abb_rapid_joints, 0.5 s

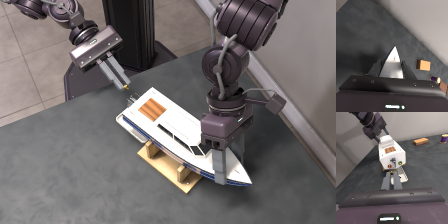R joints 65 14 -110 97 14 -28 -103, 449 227 78, 48 81 -34, 83 -55 -13, 7. L joints 66 74 -72 90 -56 -28 -12, 585 497 99, 50 27 -82, 85 -35 40, 55. Torso joints 721. Camera 915 474 781, -51 -16 -85, -31 95 1
T_ROB_R: MoveAbsJ [65.2,14.3,-109.9,97.3,14.0,-28.2,-102.7], vmax, fine, tool0;
T_ROB_R: g_MoveTo 7.5;
T_ROB_L: MoveAbsJ [66.2,74.2,-72.1,89.6,-56.1,-28.1,-11.7], vmax, fine, tool0;
T_ROB_L: g_MoveTo 55.5;
Set_torso [721.0];

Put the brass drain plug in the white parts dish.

T_ROB_R: MoveAbsJ [52.3,6.1,-89.4,96.7,-12.2,-58.8,-80.1], vmax, fine, tool0;
T_ROB_R: g_MoveTo 0.0;
T_ROB_L: MoveAbsJ [66.1,74.3,-72.2,89.7,-55.9,-27.9,-11.7], vmax, fine, tool0;
T_ROB_L: g_MoveTo 49.6;
